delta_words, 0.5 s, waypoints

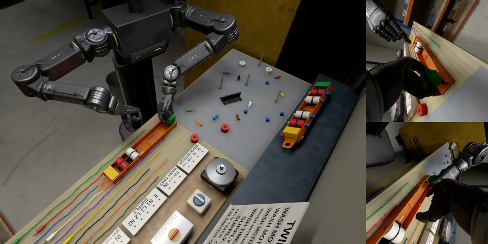R -189 778 577, 28 87 -40, 64 14 75, 30, tips 13 10 105, 12 68 105, 5 36 62, -9 34 56, -18 33 50. L -61 835 664, 30 91 -28, 64 2 77, 28, tips 12 -17 104, 20 -58 105, 5 -58 105, -9 -36 47, -18 -35 43. Base. Camera 1748, 1 79 61, 100 -1 0

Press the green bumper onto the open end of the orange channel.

R right 0 close 1t500500500i500500500m500500499l500500500 L left 1 down 12 close 15t503471490i499514496m499514494r500500500l500500500 B500500500
